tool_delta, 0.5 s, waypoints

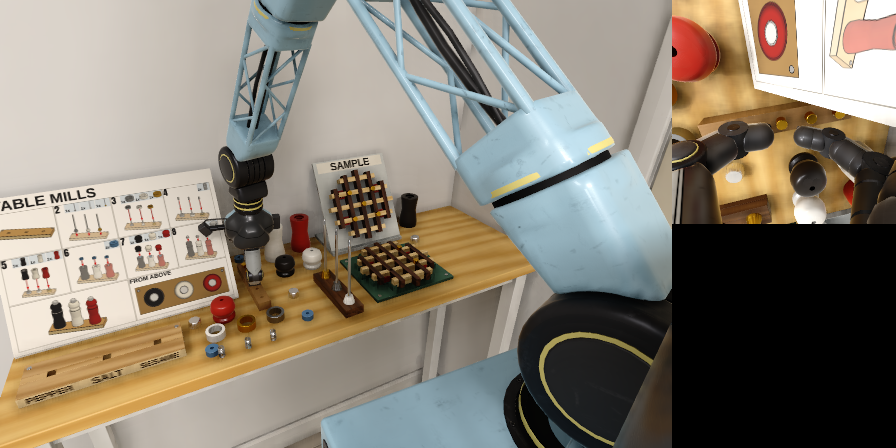R -201 502 767, -9 99 13, -29 -16 94, 18, tips 0 -22 158, 30 125 157, 0 20 160, -30 124 157. Base. Camera 547, 0 44 90, 100 1 0

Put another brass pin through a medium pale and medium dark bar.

R499497516t500499500i500500500m500501500r500500500
